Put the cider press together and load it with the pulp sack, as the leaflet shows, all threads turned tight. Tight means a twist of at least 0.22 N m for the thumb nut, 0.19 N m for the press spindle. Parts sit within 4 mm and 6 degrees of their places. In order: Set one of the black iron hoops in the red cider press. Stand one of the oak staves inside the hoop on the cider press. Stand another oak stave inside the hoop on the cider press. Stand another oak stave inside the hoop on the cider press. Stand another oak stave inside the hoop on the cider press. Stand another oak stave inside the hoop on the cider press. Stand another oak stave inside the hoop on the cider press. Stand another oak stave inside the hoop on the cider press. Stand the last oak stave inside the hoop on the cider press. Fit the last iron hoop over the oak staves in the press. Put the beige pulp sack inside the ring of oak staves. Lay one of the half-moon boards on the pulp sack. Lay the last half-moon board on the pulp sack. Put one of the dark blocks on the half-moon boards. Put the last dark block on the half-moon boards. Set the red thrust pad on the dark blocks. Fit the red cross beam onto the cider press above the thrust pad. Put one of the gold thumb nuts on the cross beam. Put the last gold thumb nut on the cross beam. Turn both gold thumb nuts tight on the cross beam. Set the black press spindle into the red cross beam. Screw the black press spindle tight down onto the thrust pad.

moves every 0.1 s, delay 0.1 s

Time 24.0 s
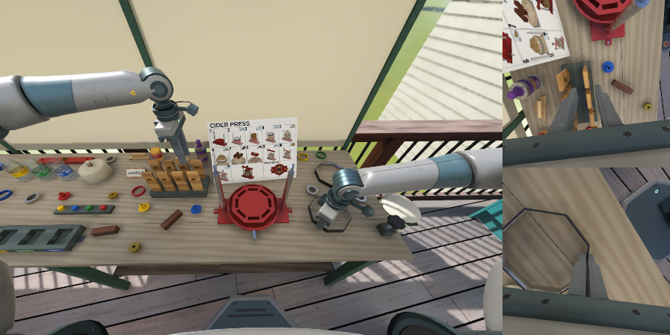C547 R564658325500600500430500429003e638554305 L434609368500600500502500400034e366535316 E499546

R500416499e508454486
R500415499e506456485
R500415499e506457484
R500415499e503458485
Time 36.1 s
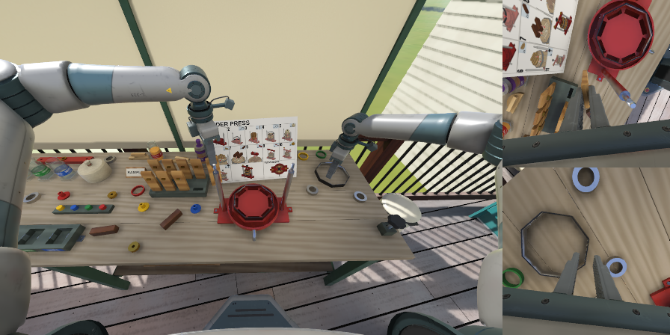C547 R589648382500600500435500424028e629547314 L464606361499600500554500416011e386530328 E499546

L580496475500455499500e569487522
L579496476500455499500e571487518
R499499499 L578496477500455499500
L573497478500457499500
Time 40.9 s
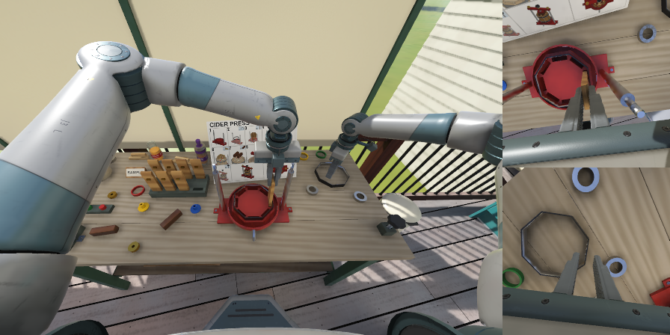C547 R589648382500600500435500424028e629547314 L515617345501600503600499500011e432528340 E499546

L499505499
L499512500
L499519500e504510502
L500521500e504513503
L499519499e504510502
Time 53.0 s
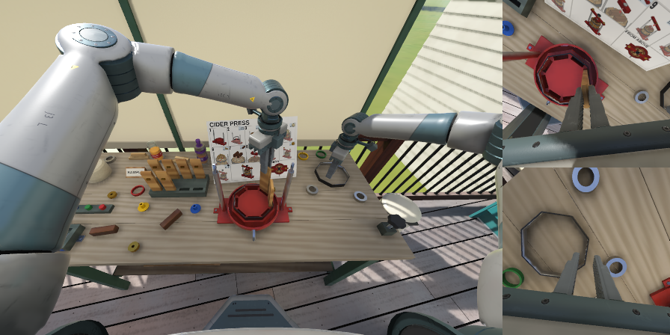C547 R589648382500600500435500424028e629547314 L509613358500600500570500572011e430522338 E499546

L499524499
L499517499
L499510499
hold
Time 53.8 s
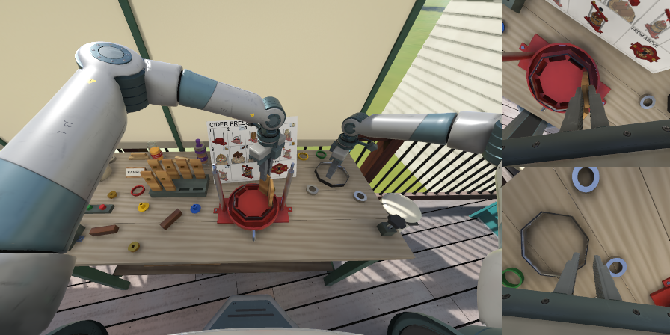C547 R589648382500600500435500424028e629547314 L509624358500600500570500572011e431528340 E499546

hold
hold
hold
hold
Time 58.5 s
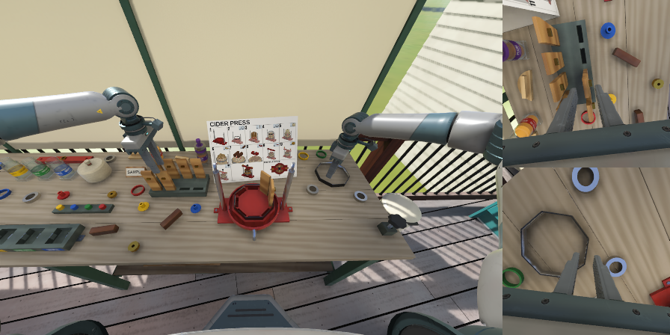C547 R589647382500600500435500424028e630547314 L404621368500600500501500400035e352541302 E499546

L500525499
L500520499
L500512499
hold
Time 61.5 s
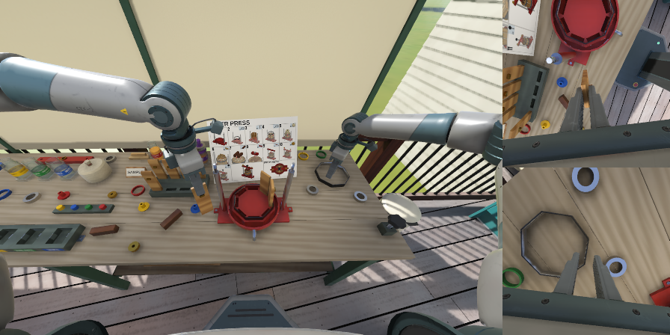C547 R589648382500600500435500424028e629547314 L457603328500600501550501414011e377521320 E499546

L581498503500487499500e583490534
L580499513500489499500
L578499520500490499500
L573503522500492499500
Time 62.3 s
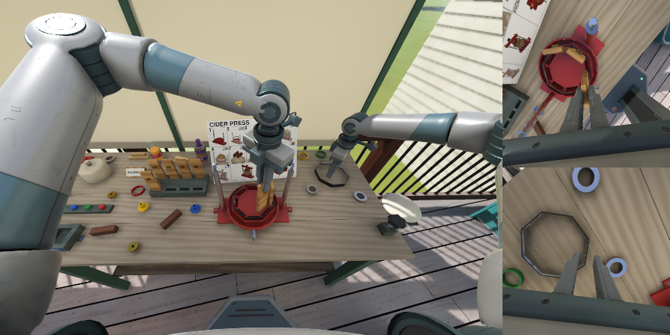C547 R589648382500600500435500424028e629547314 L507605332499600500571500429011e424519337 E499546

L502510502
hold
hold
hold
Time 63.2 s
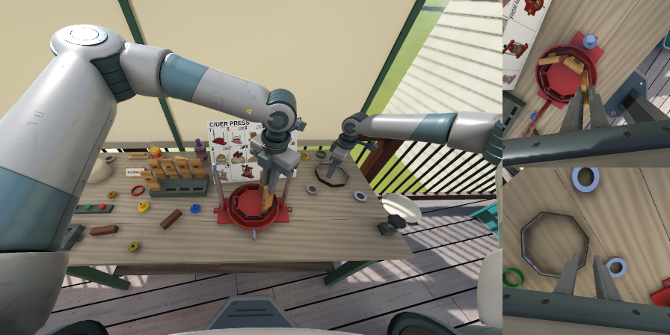C547 R589648382500600500435500424028e629547314 L510609334500600500571500430011e428522338 E499546

hold
hold
hold
hold
L499504499
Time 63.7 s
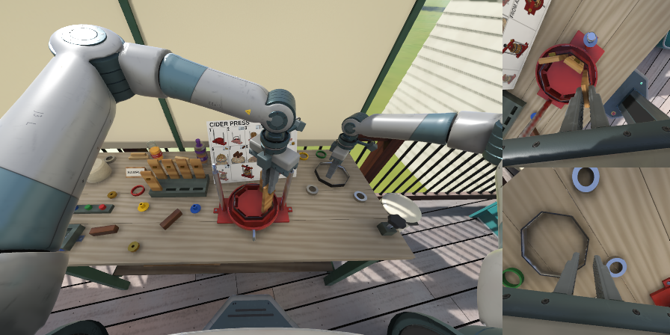C547 R589648382500600500435500424028e629547314 L510609333500600500571500430011e427522338 E499546

L498510499
L498519499e503511503
L498525499
L499529499
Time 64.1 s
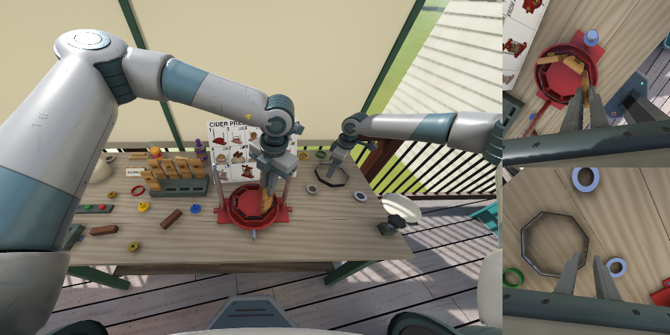C547 R589648382500600500435500424028e629547314 L509613334500600500571500430011e427523338 E499546

L499528499
L499524499
L499518498
hold
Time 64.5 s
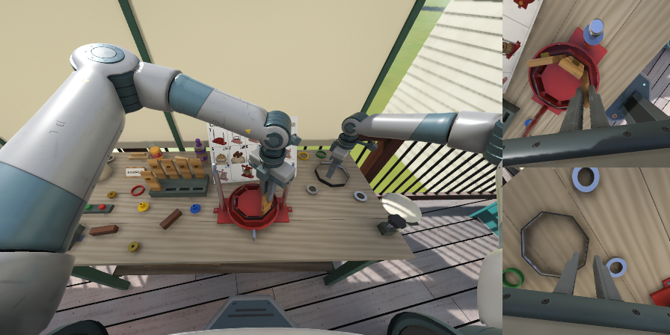C547 R589648382500600500435500424028e629547314 L509621334500600500571500430011e429528340 E499546

hold
hold
L499501499500500500515
hold
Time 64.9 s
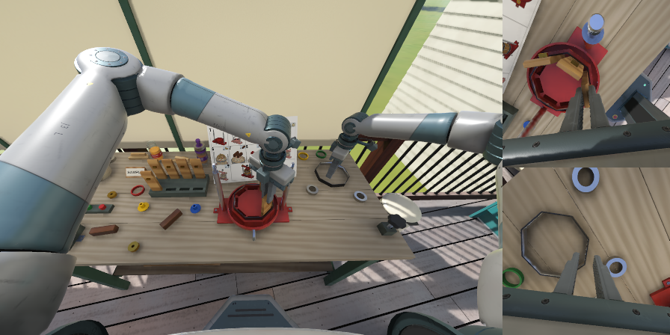C547 R589648382500600500435500424028e629547314 L509623334500600500571500430011e429530340 E499546

hold
L499499499
hold
hold
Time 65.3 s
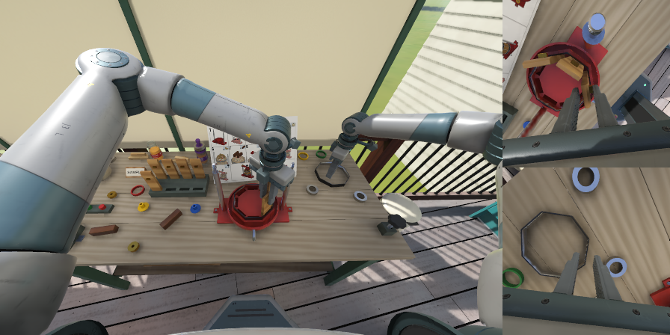C547 R589648382500600500435500424028e629547314 L509624333500600500571500430026e429530340 E499546

L499497499
L499489499
L499477499
L498456499
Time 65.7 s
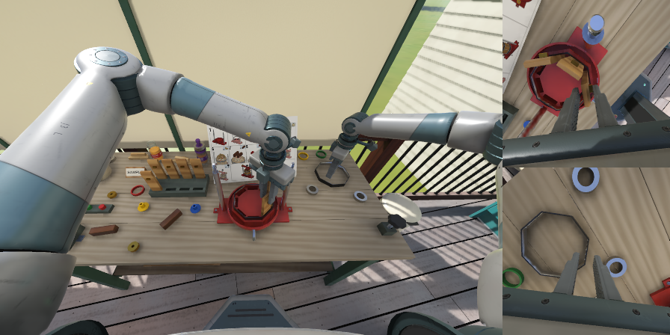C547 R589648382500600500435500424028e629547314 L509622333500600500571500430026e429530340 E499546

L496440501500497500500
L483440511500487500500e478464488
L467452523500474500500e465471487
L449475536500461500500e452483487
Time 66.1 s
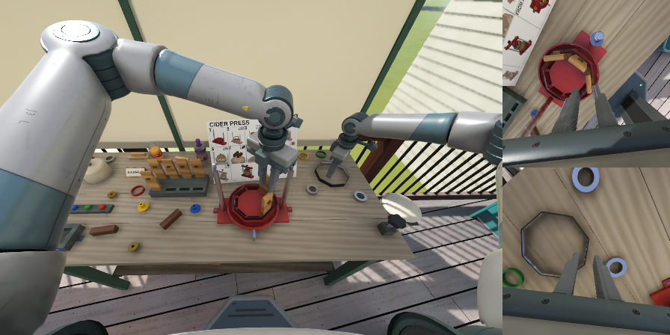C547 R589648382500600500435500424028e629547314 L507606335500600500576500435026e426520338 E499546

L439494544500453500503e447496488
L433507548500449500500e446504488
L430511547500448500500e448506487
L428512544500448500500
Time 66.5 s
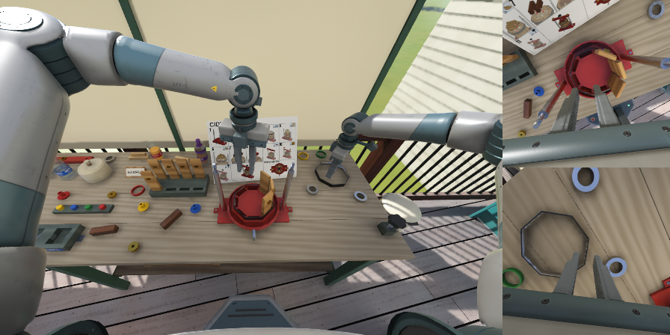C547 R589648382500600500435500424028e629547314 L489603350500600500598500481029e410516333 E499546

L425513538500449500500
L422513532500451500500
L419514527501454501500
L417513521501456501503
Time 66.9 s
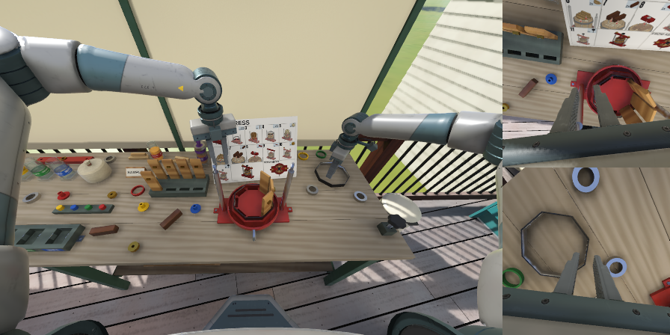C547 R589648382500600500435500424028e629547314 L465607362501600499593500537029e392519328 E499546

L416513515501458501500e450509472
L416513508500461500500e451509469
L416513503500463500500
L415513500500464501500
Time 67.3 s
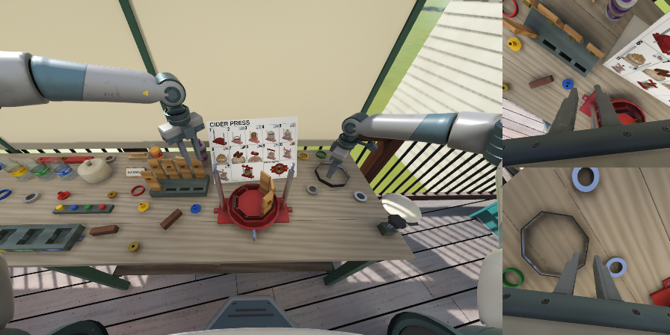C547 R589648382500600500435500424028e629547314 L439612368501600500567500575032e375522319 E499546

L415513499500465501500
L415513499500465501500
L417513499500466501500e465513466
L424511499500469501500e472511471
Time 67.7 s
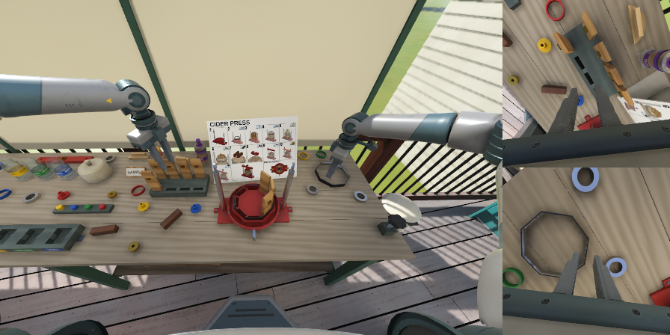C547 R589647382500600500435500424028e630547314 L412616368501600500532500595032e359526307 E499546

L434509499500473501503e478508475
L451507499500480501500
L467505498500486501500
L482502499
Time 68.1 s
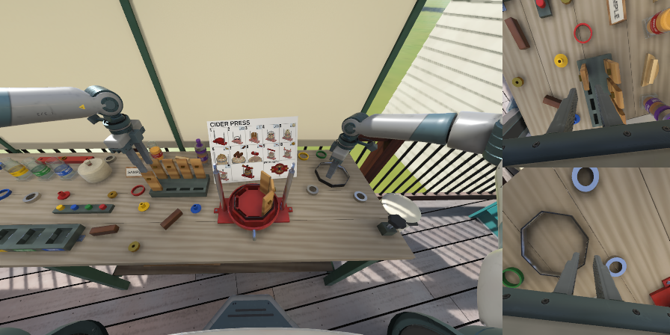C547 R589648382500600500435500424028e630547314 L393620368500600500506500600035e351530297 E499546

hold
L497499499500499500500
hold
hold
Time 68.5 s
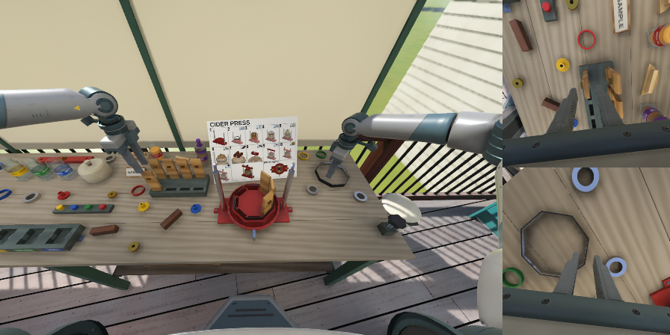C547 R589648382500600500435500424028e630547314 L388620368500600500499500600035e349530295 E499546

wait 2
L501499499
L502499499
L503499499
hold
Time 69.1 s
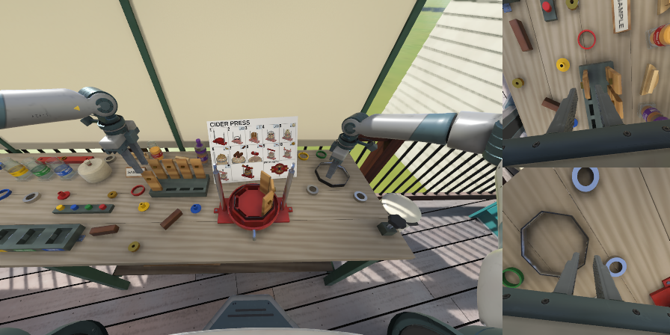C547 R589648382500600500435500424028e630547314 L388620368500600500499500600035e349530295 E499546

hold
hold
hold
L501505498
L502512498501499500500
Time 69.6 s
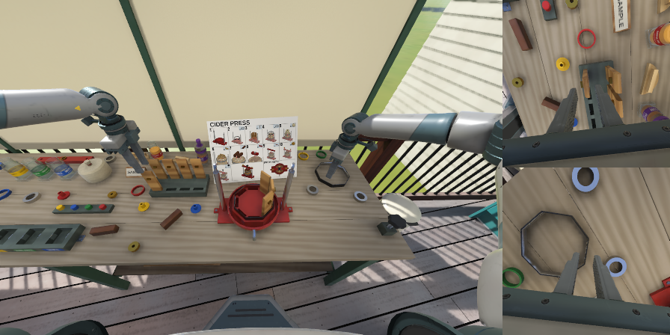C547 R589648382500600500435500424028e630547314 L388620368500600500499500600035e349530296 E499546

L502521498
L501526499
L500526499e501519507
L500521499e500519505
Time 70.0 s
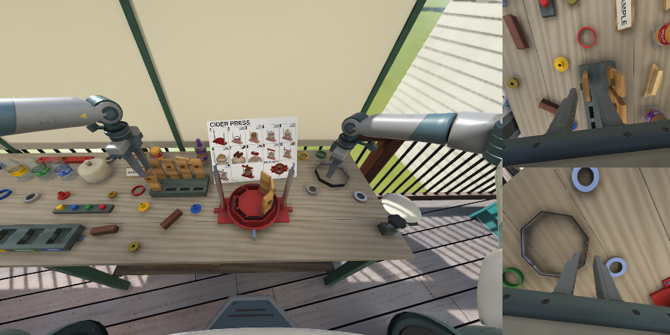C547 R589648382500600500435500424028e630547314 L389627368500600500498500600035e349533296 E499546

hold
L500505499
hold
hold
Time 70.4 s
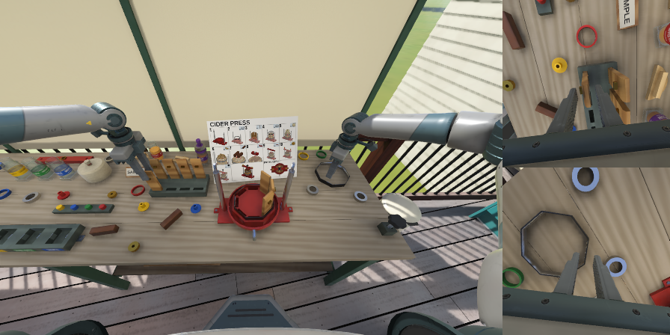C547 R589647382500600500435500424028e630547314 L389631368500600500498500600035e349537297 E499546

hold
L500499499500500500465
hold
hold
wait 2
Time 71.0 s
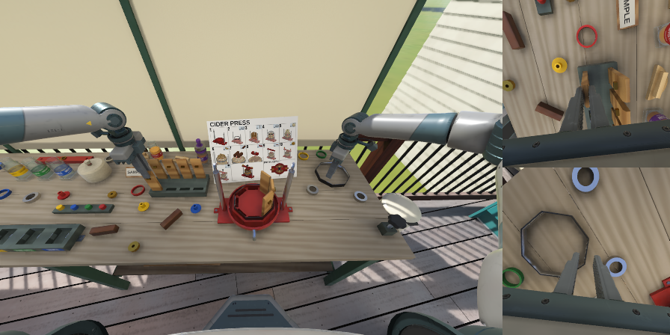C547 R589648382500600500435500424028e630547314 L389631368500600500498500600011e349537297 E499546

hold
L500494499
L500485499
L501467499
L501447499
L511436498500508500500
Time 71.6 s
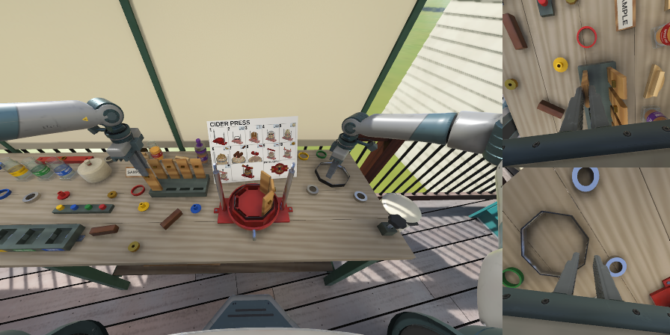C547 R589648382500600500435500424028e630547314 L389626368500600500498500600011e349536296 E499546

L527438497499522500500
L548452496499539501500e519476518
L566471496499554501500e526481528
L577485496500563500500e532486535
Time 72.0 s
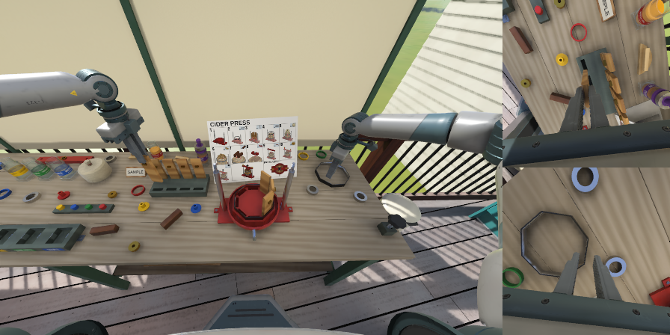C547 R589647382500600500435500424028e630547314 L395609368500600500517500599011e350529296 E499546

L582493495500568500500
L584496495500569499500
L584496494500569499500
L585496494500569499500e548496542
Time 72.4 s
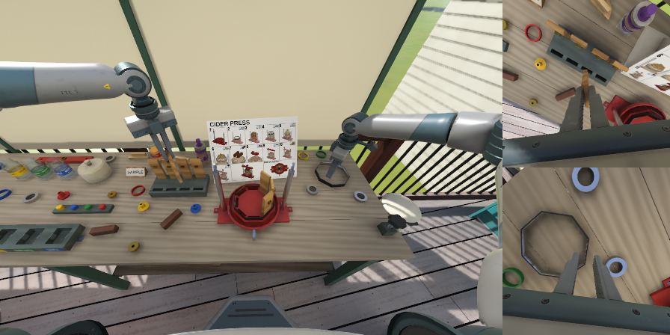C547 R589648382500600500435500424028e629547314 L424605366499600500584501555011e361525307 E499546

L585497494500570499500
L585496495500570499500
L584497495500570500500
L584496495500569500500
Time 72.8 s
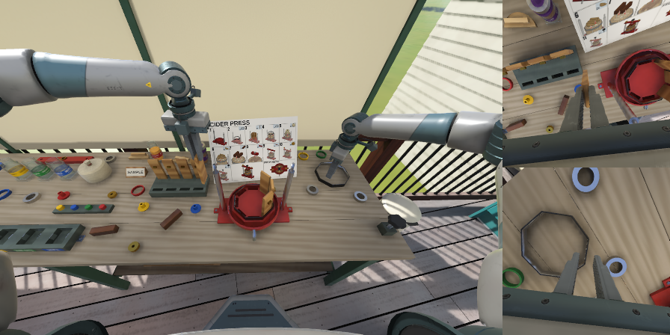C547 R589648382500600500435500424028e629547314 L451604365500600500598500480011e376524320 E499546

L583496495500569499500e565504534
L582496494500568499500
L579496495500567499500
L571500495500560499500
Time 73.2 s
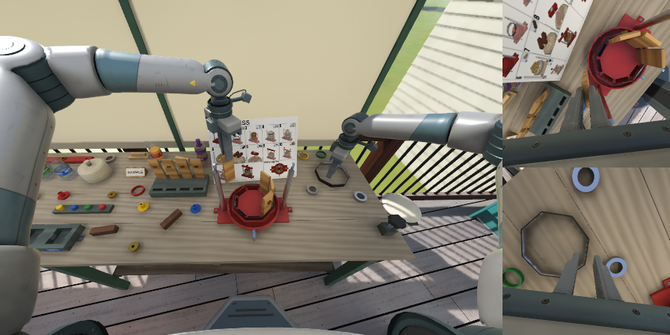C547 R589648382500600500435500424028e629547314 L478603364499600500557500418011e397524331 E499546

L559506496500550499500
L541512496500536499500
L523516497500521499500
L509515498
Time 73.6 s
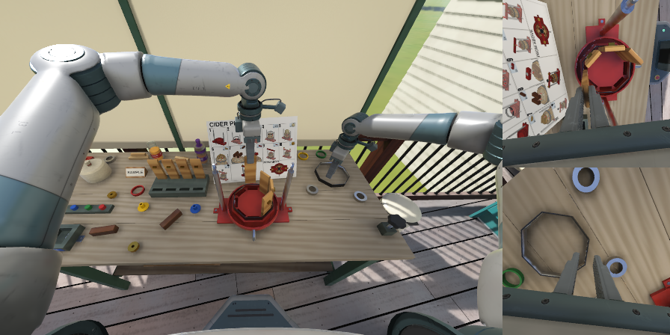C547 R589648382500600500435500424028e629547314 L496606362500600500506500400011e414528338 E499546

hold
hold
hold
hold
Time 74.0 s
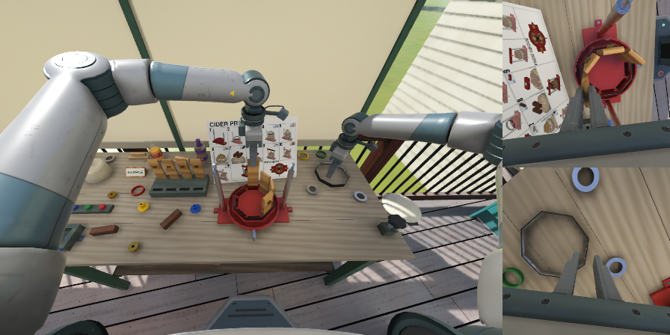C547 R589648382500600500435500424028e629547314 L498609362500600500501500400011e416531339 E499546

hold
hold
L498499499
L497499499
hold
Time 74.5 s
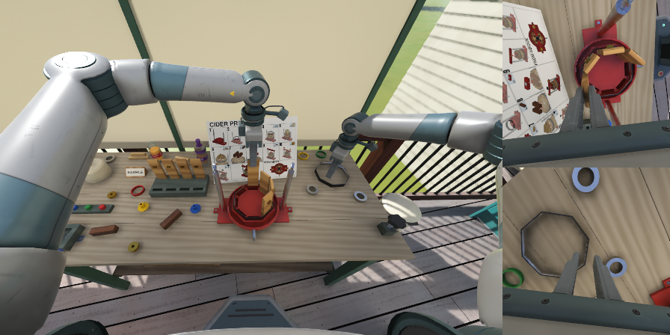C547 R589648382500600500435500424028e629547314 L498609362500600500501500400011e416531339 E499546

hold
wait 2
L499504499
L499510499
L499519499
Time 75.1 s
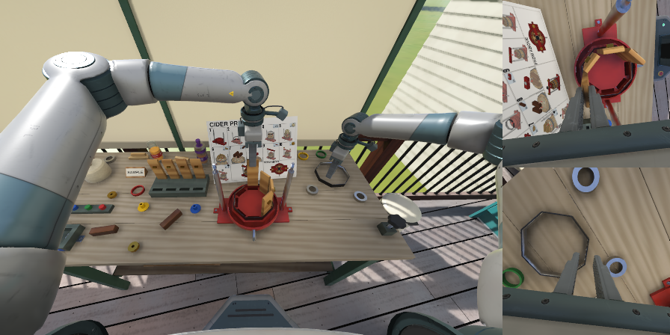C547 R589648382500600500435500424028e629547314 L497609362500600500501500400011e416531339 E499546

L499525499501500500500
L499529499
L499528499
L499524499
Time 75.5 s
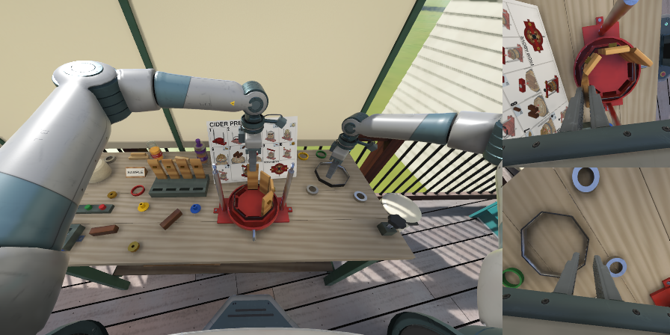C547 R589648382500600500435500424028e629547314 L497617362500600500501500400011e416535339 E499546

L499517499
L499509499
L499504499
hold
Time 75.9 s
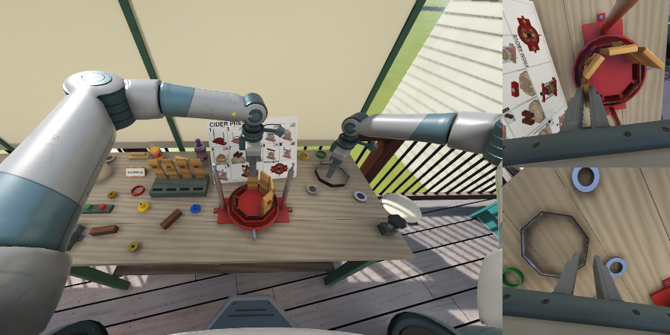C547 R589648382500600500435500424028e629547314 L497623363500600500501500400011e417539340 E499546

hold
L499500499500500500515
hold
hold
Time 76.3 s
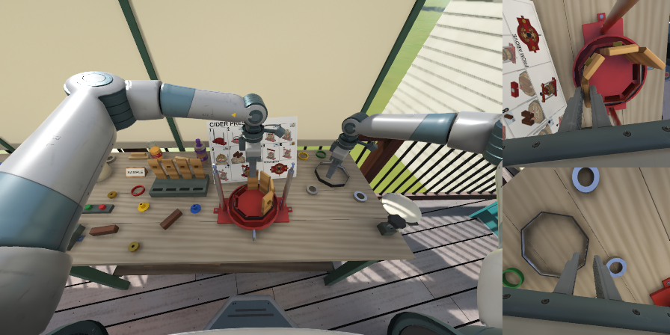C547 R589648382500600500435500424028e629547314 L497624363500600500501500400027e417540340 E499546

hold
hold
hold
L499495499e502496500
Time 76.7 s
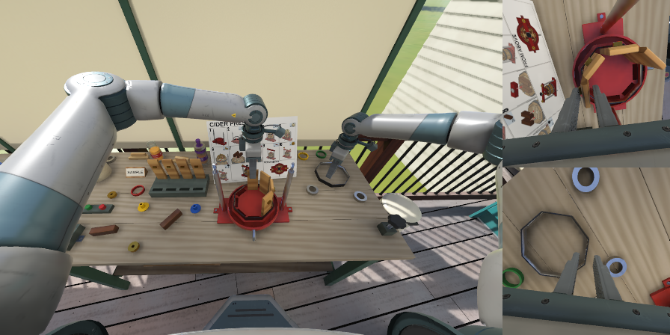C547 R589648382500600500435500424028e629547314 L497624363500600500501500400026e417540340 E499546

L499487499
L499471499
L499452498
L491442502
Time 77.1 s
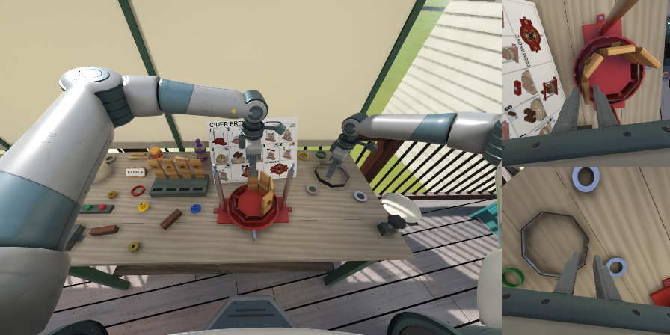C547 R589648382500600500435500424028e629547314 L497619363500600500501500400026e417537340 E499546

L477445506
L459463513500500500503
L444487519
L434508523e454509488
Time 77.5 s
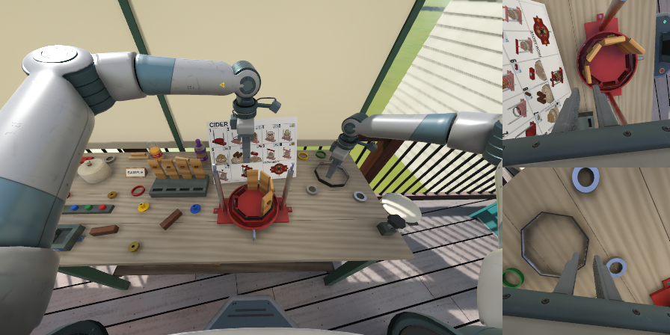C547 R589648382500600500435500424028e629547314 L490603365500600501501501400026e411528337 E499546

L430519524
L429522524500500500505
L429523524
L428523524
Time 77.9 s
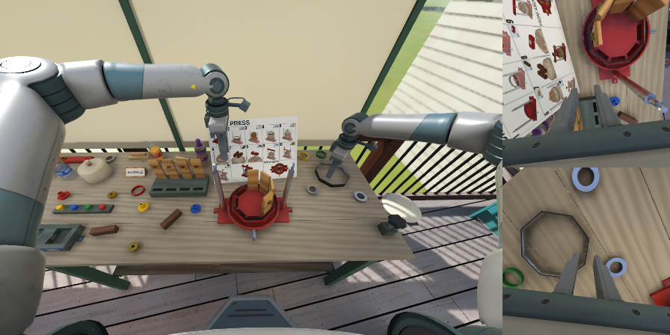C547 R589648382500600500435500424028e629547314 L471608372500600500501500400032e396531333 E499546

L428523524500501501500
L432522523
L439519521e475513487
L451516516500500500503
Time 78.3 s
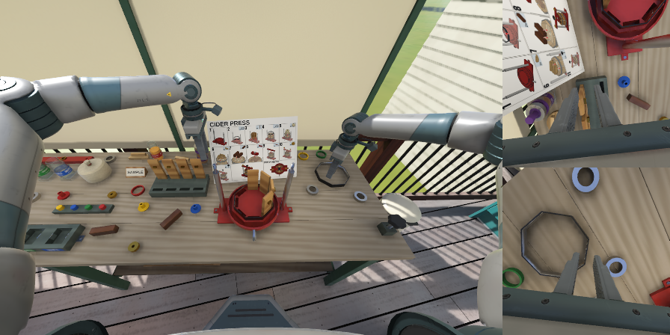C547 R589648382500600500435500424028e630547314 L446616382500600500501500400031e382538327 E499546

L464511511
L478506506
L489502503
hold
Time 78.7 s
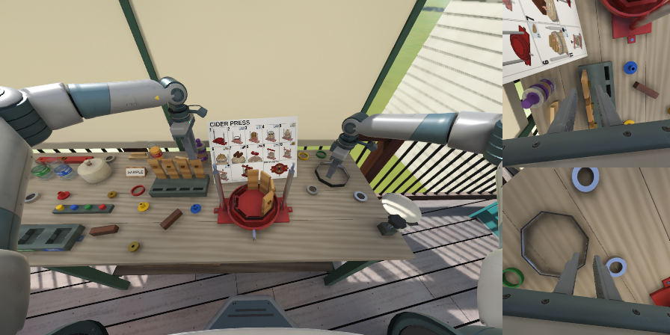C547 R589648382500600500435500424028e630547314 L435620386500600500501500400034e377541324 E499546

hold
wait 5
L501499499
hold
hold
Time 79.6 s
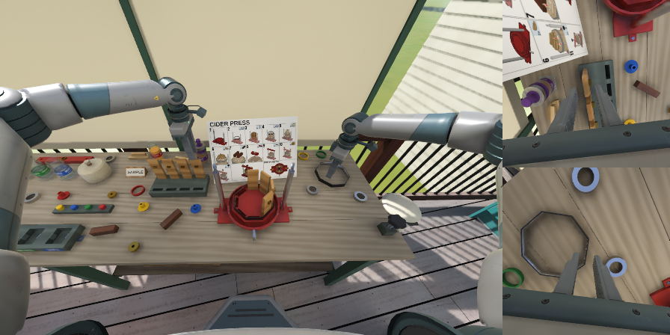C547 R589648382500600500435500424028e629547314 L434620386500600500501500400034e376541324 E499546

hold
hold
L500506499
L500513499
L500522499
